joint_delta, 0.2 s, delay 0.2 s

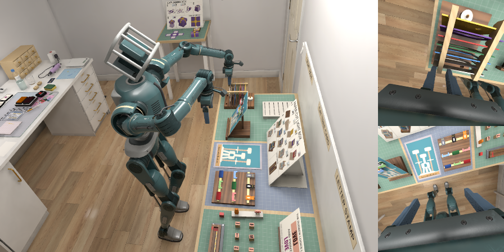R joints 117 30 -94 102 -65 95 -108, 407 -88 407, 0 0 -100, 0 -100 0, 110. L joints 93 71 -115 61 102 -71 -12, 442 594 148, -1 0 -100, 0 -100 0, 24. Torso joints 478. Base. Camera 632 -1171 1283, -23 73 -65, 97 18 -13

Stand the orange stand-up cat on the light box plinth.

R500500500499500500500500 L583595538732406461653500 B500500500
